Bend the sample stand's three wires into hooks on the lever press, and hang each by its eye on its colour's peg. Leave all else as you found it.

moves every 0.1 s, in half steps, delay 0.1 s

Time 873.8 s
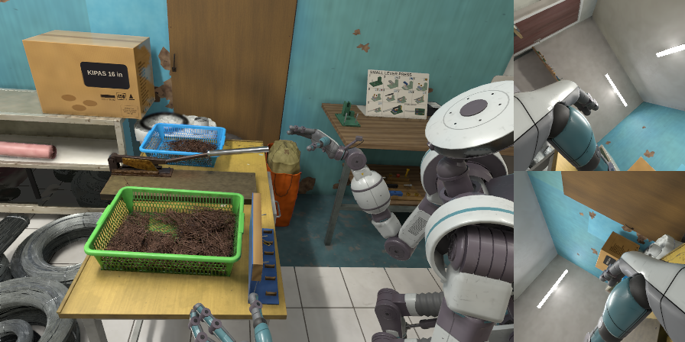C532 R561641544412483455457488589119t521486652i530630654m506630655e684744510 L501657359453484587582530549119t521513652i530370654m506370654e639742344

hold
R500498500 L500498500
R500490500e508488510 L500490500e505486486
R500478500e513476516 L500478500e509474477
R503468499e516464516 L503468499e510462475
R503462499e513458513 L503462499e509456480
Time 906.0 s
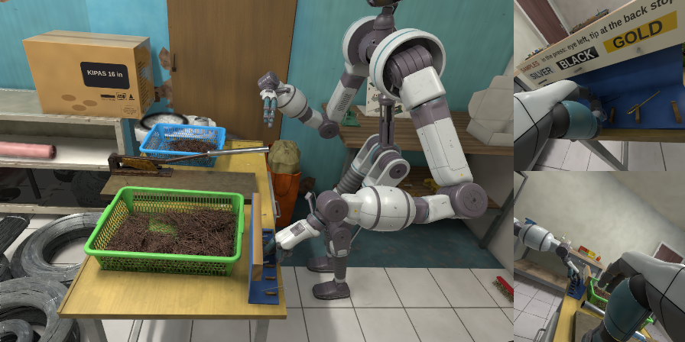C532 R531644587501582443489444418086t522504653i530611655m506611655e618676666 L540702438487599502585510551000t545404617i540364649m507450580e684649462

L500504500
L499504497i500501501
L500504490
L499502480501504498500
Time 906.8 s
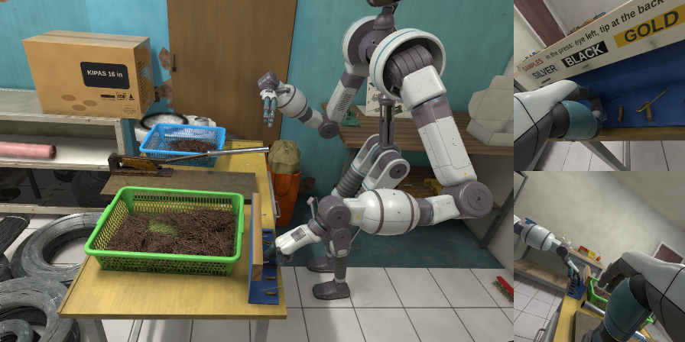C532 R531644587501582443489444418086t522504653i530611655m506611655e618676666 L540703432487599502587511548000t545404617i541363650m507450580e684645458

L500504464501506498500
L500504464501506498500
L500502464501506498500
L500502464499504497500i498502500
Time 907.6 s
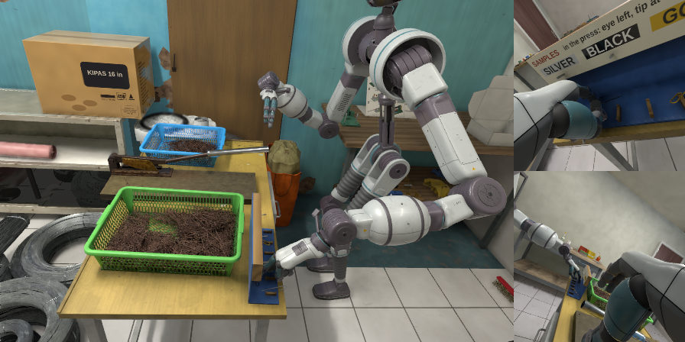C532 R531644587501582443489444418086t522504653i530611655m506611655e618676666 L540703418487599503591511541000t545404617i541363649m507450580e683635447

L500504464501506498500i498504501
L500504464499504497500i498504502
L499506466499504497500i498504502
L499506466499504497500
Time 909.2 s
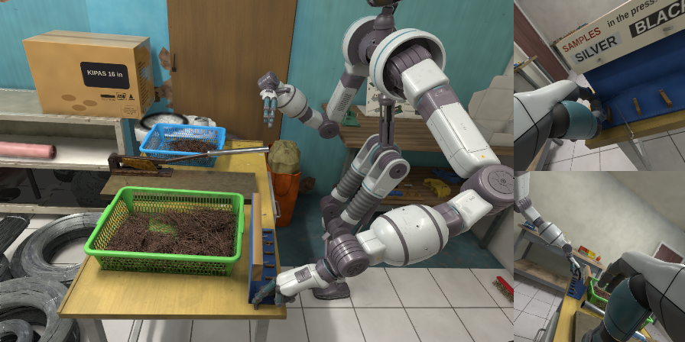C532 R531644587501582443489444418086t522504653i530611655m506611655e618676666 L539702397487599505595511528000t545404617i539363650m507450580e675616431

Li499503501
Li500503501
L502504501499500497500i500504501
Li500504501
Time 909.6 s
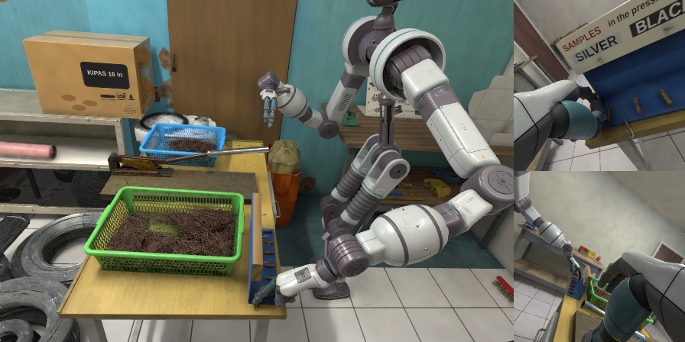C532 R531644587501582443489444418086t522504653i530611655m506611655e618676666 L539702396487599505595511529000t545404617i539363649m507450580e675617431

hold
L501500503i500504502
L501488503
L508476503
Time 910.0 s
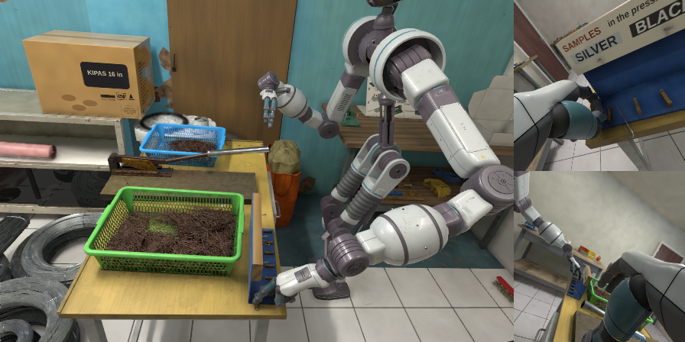C532 R531644587501582443489444418086t522504653i530611655m506611655e618676666 L539702397487599505595511529000t545404617i539364650m507450580e675617431

L523464501
L543460505501498498500i501498499
L559458513501492496500i501497499
L568458522502484494500
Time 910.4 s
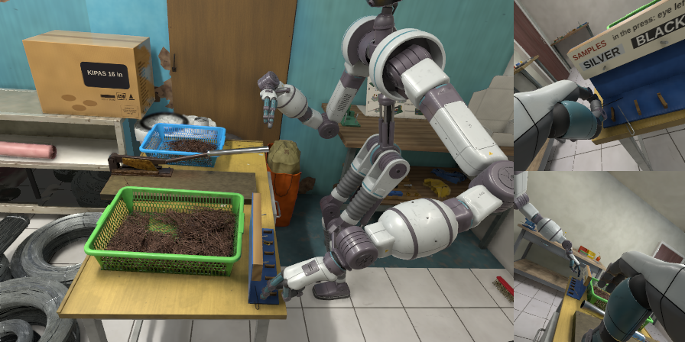C532 R531644587501582443489444418086t522504653i530611655m506611655e618676666 L545695397488599505595510530000t545404617i540366650m507450580e680613431

L569462530502478489500
L562468533502476489500
L547476527502480489500
L531484519502484494500
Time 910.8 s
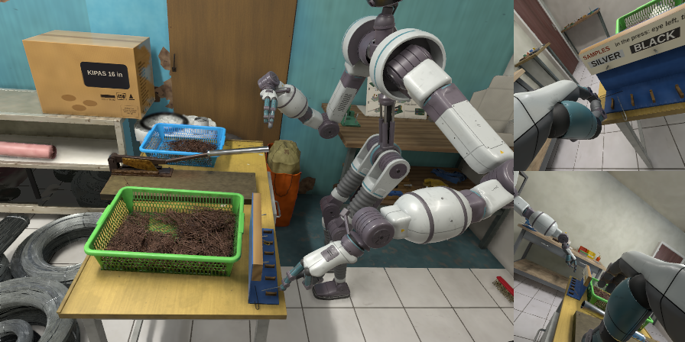C532 R531644587501582443489444418086t522504653i530611655m506611655e618676666 L559688403493600505590504543000t545404617i540364650m507450580e694615439

L515492510501492496500
hold
hold
hold
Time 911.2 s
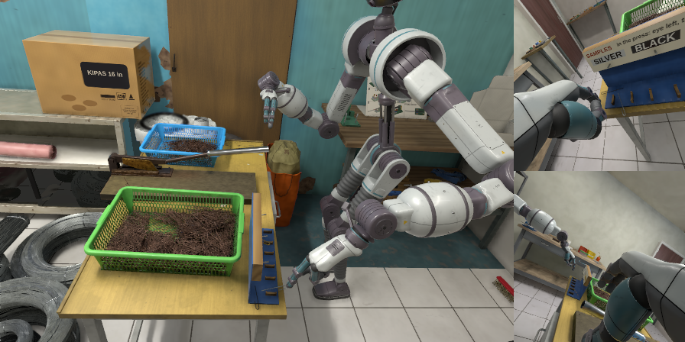C532 R531644587501582443489444418086t522504653i530611655m506611655e618676666 L562686405495600505588502548000t545404617i540364650m507450580e698617442

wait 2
Lt499504505i498500500m500500501
Lt497524523i493501501m501500503
Lt491555537i490504503m501499507
Lt486583532i488507503m501498509
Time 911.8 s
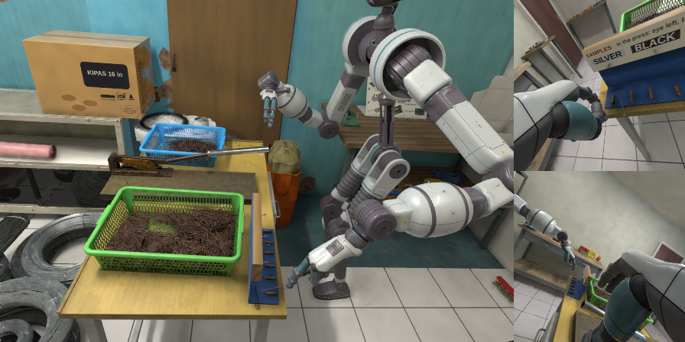C532 R531644587501582443489444418086t522504653i530611655m506611655e618676666 L562686405496600505588501548000t544410624i538364650m508450581e698616442

Lt483577515i491506502
Lt486551501i492503501m500497506
Lt490529495
Lt495516496i497500500m500498503
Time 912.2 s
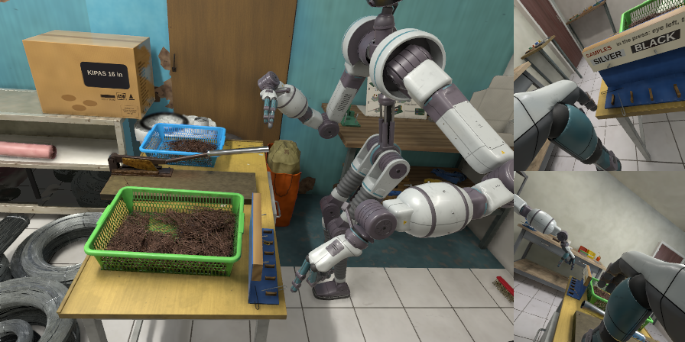C532 R531644587501582443489444418086t522504653i530611655m506611655e618676666 L562686405496600505588501548068t527498656i525370653m509448590e698616442

hold
hold
R495510487491500499500t500501500i500501500m500499500 L499502502502494501500t500496501i500501500
R489522473484500499500t500504500i500497500m500496500e517506485 L496502502502488501500t500491501i500504501
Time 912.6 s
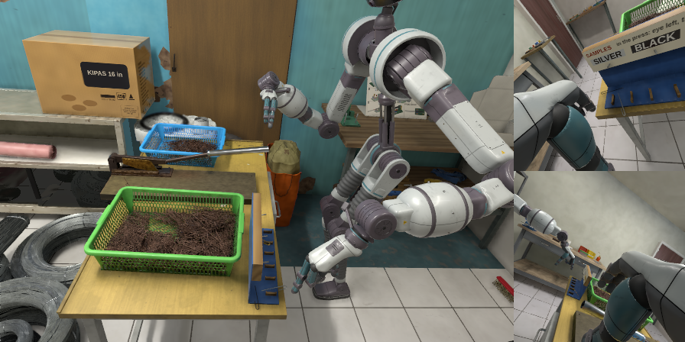C532 R531644587501582443489444418086t522504653i530611655m506611655e618676666 L562686405496600505588501548085t522513652i522370653m509446593e698616442

R483536457475500498500t500507500i500494500m500492500e525506488 L496504502501484503500t500489501i500507502
R480542448470500499500t500510500i500490500m500490500e523504494 L493502503501482503500t500489500i500509501
R477548441465500498500t500511500i500489500m500489500e522504493 L494504505502478504500t500489500i500510501
R477552438462500499500t500510500i500489500m500489500e516504491 L494504505502476504500t500489500i500510500
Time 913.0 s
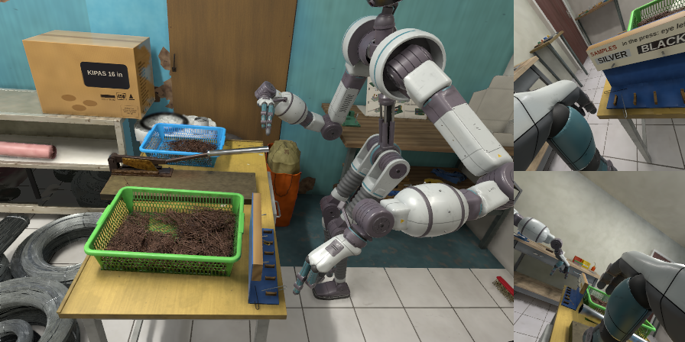C532 R528649579502572431488432428073t522511653i530605655m506604655e622678664 L561687405494600506583502556069t522501653i522378655m509446593e697622445

R477552434465502498500t500510500i500490500m500489500e509506480 L494504505502476504500t500490499i500510500
R482552430472502498500t500509500i500490500m500489500e502504482 L492504504501474503500t500490495i500511500
R490544433481502499500t500509500i500489500m500489500e490498500 L492506504501474503500t501489487i500511495
R494538441t500509500i500489500m500495500e486498503 L492504504501474506500t502489482i500511490
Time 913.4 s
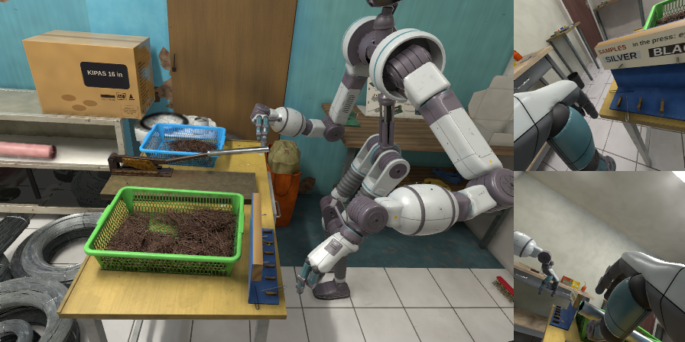C532 R524659565504554416487417446047t522523653i530592655m506590655e623679661 L560688406490599506571503570049t522488652i522391655m509446593e696630451

R500536447t500510500i500494500m500495500e492502490 L492506504502474504500i502509485
R503530449t500501499i500497499m500498499e490502490 L491506506502474504500t501494492i503508485
R503524456500500500500t500508498i500492498m500494499e485496504 L489506505502474504500t500492498i502509491
R502522465t499501500i500499500m500498500e488496504 L489510505501474503500t500490499i501509496
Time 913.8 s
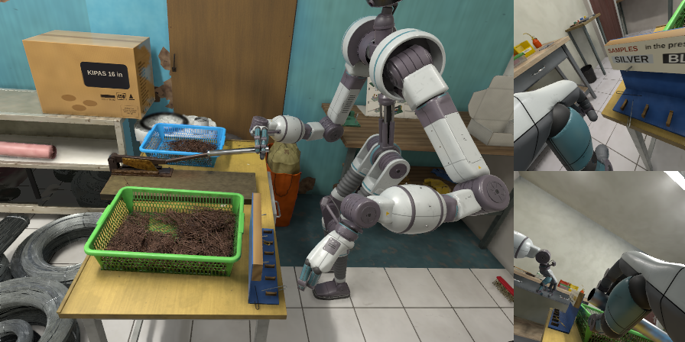C532 R524666553503551414487415449029t522533653i530582655m506582654e621678660 L558688407486599505557504582030t524476634i524406639m509446593e692640457

R499512480t500503500i500499500e495500497 L487506505499474504500i501510499
Rt501511498i500494499m500497499e501502496 L488508507502474504500i501505500
Rt500500501i500501500m500501500 L488510507502474504500t501500500i500505500
L487508505501474503500t500501500
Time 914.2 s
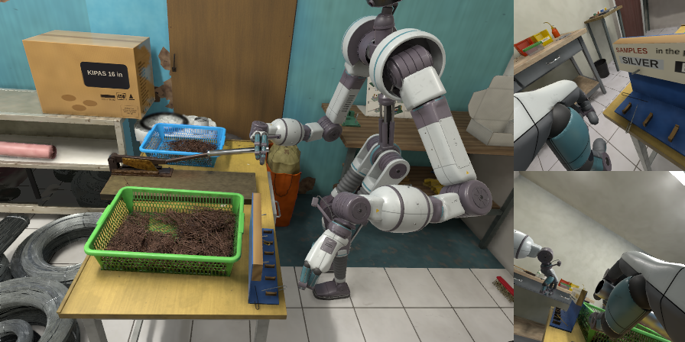C532 R524669548503551414487415449021t522537652i530578654m506580654e619678660 L556690408482598504541504591015t524467633i526417635m509446593e687648464

Rt499494501 L487510505501474503500t500499500i500502500
L485510504502474504500t500501500e465534527
L484512506502474504500t500498499i500503499m500500499e463532526
L484512506501474503500t500499500i500501500m500500499e460532526
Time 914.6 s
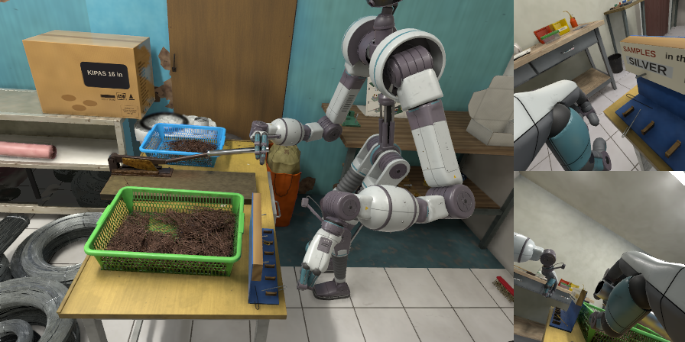C532 R524669548503551414487415449024t521535653i530580654m506581654e619678660 L553692409479598502523503597013t524466634i526419635m509446593e680656470

L484512506501474503500t500499500i500501500e458532530
L484512506502474504500t500499500i500499500m500500501e458530530
R500500500 L483510503502474504500i500499500m500500501e460526526
L488512504501478503500t500499500
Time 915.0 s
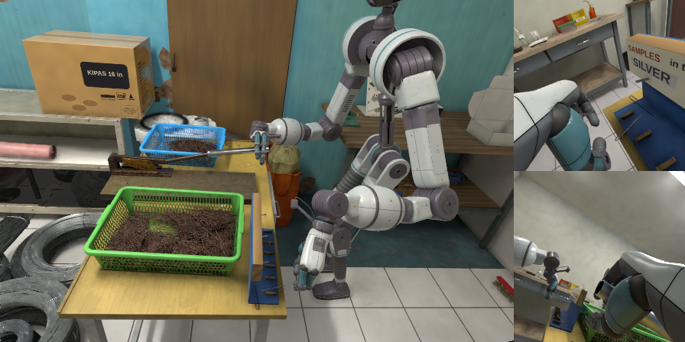C532 R524669548503551414487415449025t521535653i530580654m506581654e619678660 L549694410476597499505502600012t524465633i526421635m509446592e672662476

L488508504501482503500
L489508505501484503500
L492506502502486501500
L493504503500488500500
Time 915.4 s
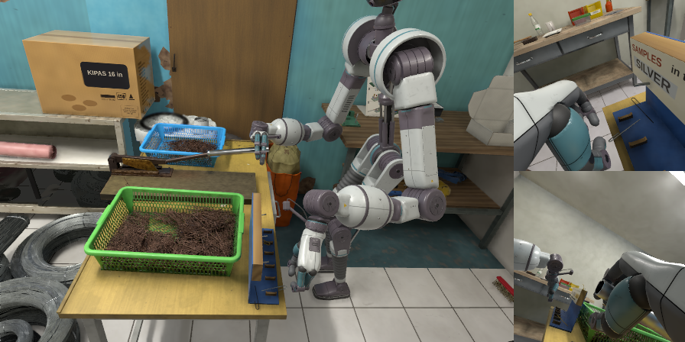C532 R524669548503551414487415449025t521535653i530580654m506581654e619678660 L547697411474596496491501600011t524464633i526420635m509446593e666666480

L496502499
hold
L500500500
hold
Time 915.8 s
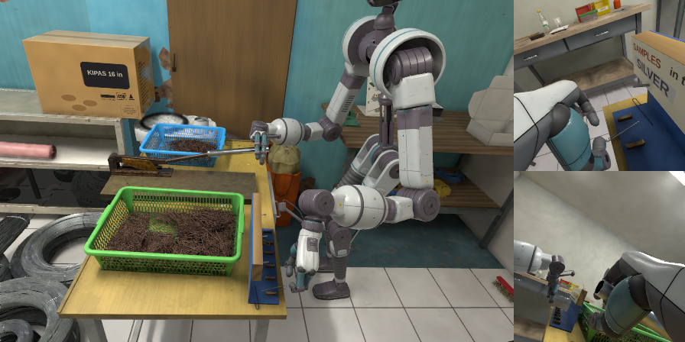C532 R524669548503551414487415449025t521535653i530580654m506581654e619678660 L546697411474596495486501599011t524464633i526420635m509446593e663668482

hold
L499502497508498503500
L498504496515494503500
L499506494521492505500
L499508494525492505500
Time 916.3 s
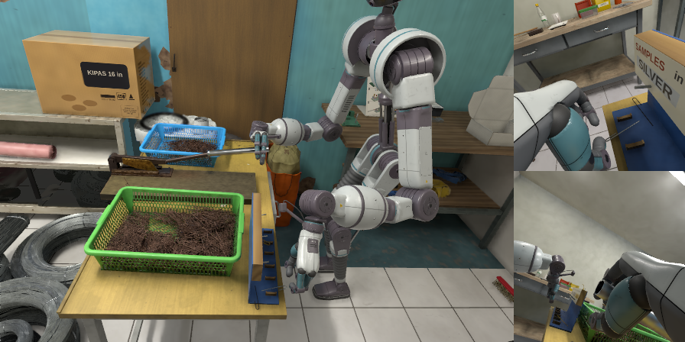C532 R524669548503551414487415449025t521535653i530580654m506581654e619678660 L546698411473596499484496599011t524464633i526420635m509446593e661668482

L500510493532490507500
L498508492534490506500e467502492
L498510492533488505500e466502489
L498510492533488505500
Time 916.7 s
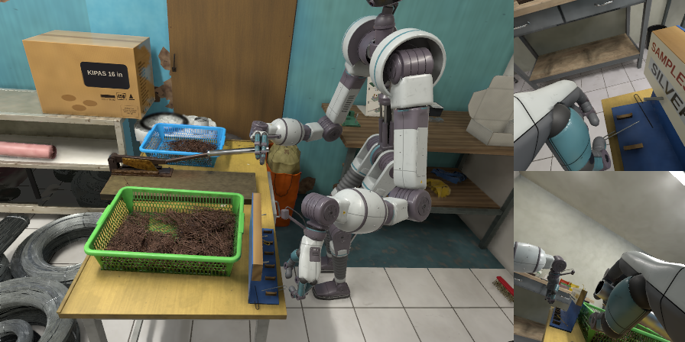C532 R524669548503551414487415449025t521535653i530580654m506581654e619678660 L545699411468593517478475594011t524464633i526420635m509446593e656669482

L499510494534490506500
L499508494533490505500
L499508494528490505500
L499510494525492505500
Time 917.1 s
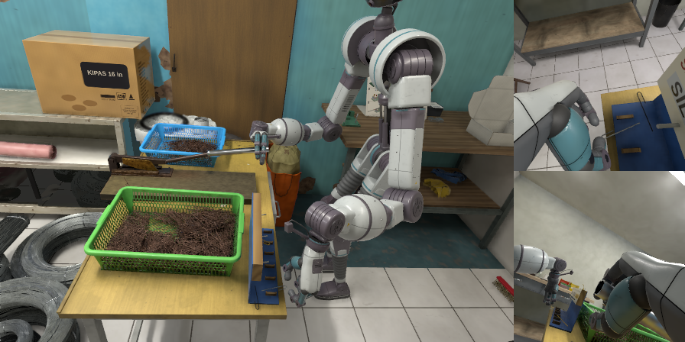C532 R524669548503551414487415449025t521535653i530580654m506581654e619678660 L545701410462585535473453584011t524464633i526420635m509446593e649670481

L499508494519494503500
L501506496515496503500
hold
L500500500503498499500
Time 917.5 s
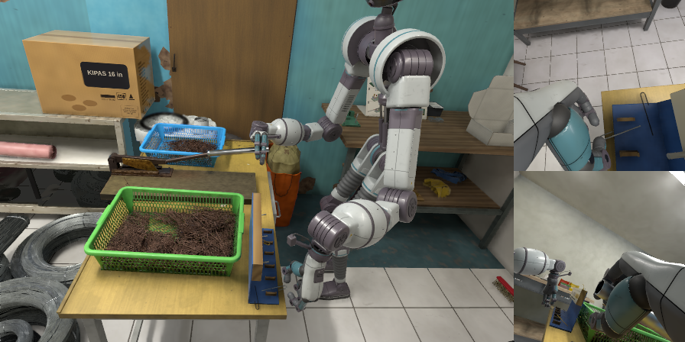C532 R524669548503551414487415449025t521535653i530580654m506581654e619678660 L544702410458578546471440575011t524464633i526420635m509446593e644670481

hold
hold
hold
L499504502
L498508506
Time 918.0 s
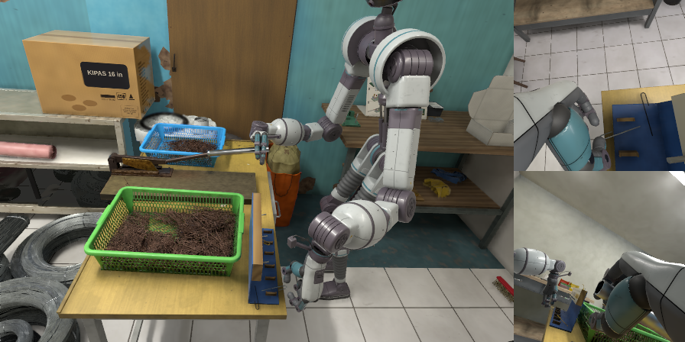C532 R524669548503551414487415449025t521535653i530580654m506581654e619678660 L544702410457578546470439574011t524464633i526420635m509446593e643670481

L496512509
L496510509500502500500
L494510508
L496510509
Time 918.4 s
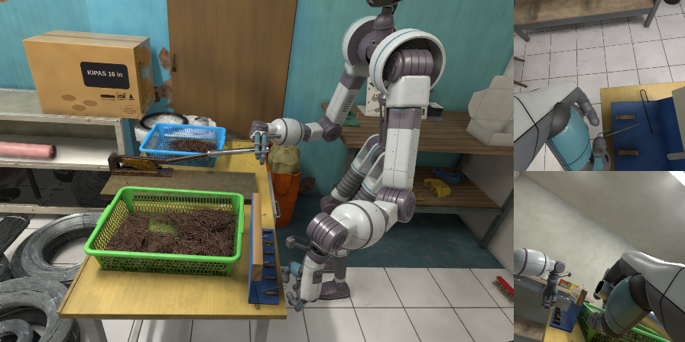C532 R524669548503551414487415449025t521535653i530580654m506581654e619678660 L544704411458578547470440574011t524464633i526420635m509446593e643670482

hold
hold
hold
hold
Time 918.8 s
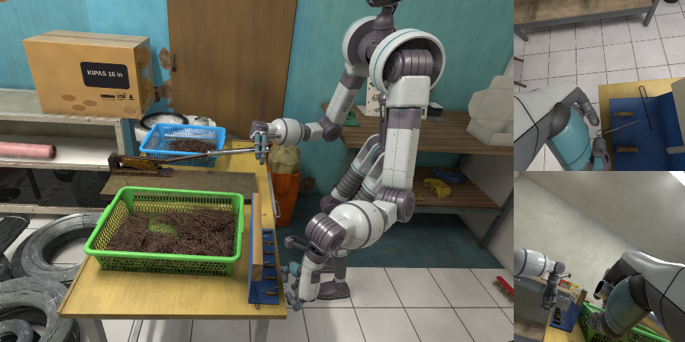C532 R524669548503551414487415449025t521535653i530580654m506581654e619678660 L543705412458578547471439574011t524464633i526420635m509446593e643671482

Lt499497500i500503500
Lt500495500i501505500
Lt500496500
Lt500497500i500505500
Lt500498500i500505500
Lt500498500i500505500
